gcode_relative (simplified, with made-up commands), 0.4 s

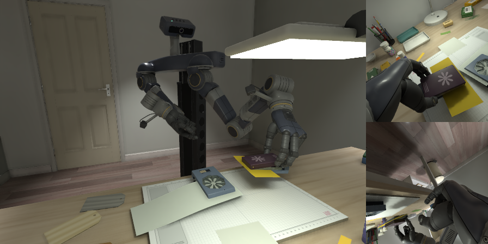R 317 334 835, 17 97 -15, -67 1 -74, 16, tips 15 25 124, 15 69 126, 6 43 74, -10 40 66, -22 39 60. L 335 631 816, 21 -19 -96, -70 -72 -1, 49, tips 16 -16 124, 24 -79 125, 6 -79 125, -10 -43 56, -22 -42 51. Camera 861 749 1024, -75 -63 -20, -64 77 -3

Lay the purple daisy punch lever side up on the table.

T1 G91 G1 X0.0 Y0.0 Z0.0 A0.0 B0.0 C0.0 S15.9
T2 G91 G1 X0.7 Y24.7 Z-29.7 A2.9 B2.8 C1.1 S33.9
